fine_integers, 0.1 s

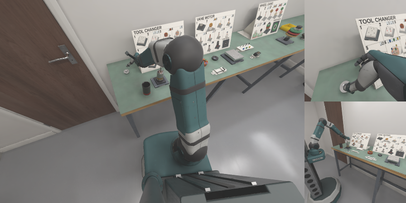R 680 264 975, 30 67 -68, 91 -41 0, 44, tips 15 6 124, 16 87 125, 6 43 74. Base. Camera 8 166 1483, 52 -5 -85, -10 -99 0
68042,26381,97523,-21348,-13726,-9270,4421,1512,594,12437,1557,8715,12537,620,4313,7374,0,0,0

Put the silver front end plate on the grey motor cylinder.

69634,29744,93331,-20814,-13675,-9725,4422,1516,547,12437,1564,8704,12534,622,4381,7318,0,0,0
